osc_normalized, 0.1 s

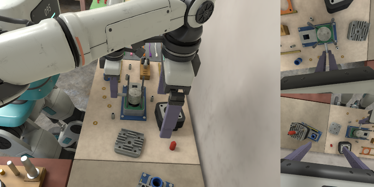R 500 -280 256, 0 0 -100, 0 100 0, 128. L 354 -65 86, 0 0 -100, 2 -100 0, 11. Base. Camera 417 -621 644, 4 71 -70, 100 2 8

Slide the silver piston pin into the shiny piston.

[0.000, 0.000, 0.000, 0.000, 0.000, 0.000, -1.00, 0.011, -0.003, 0.003, 0.000, 0.002, -0.014, 1.00, 0.000, 0.000, 0.000]
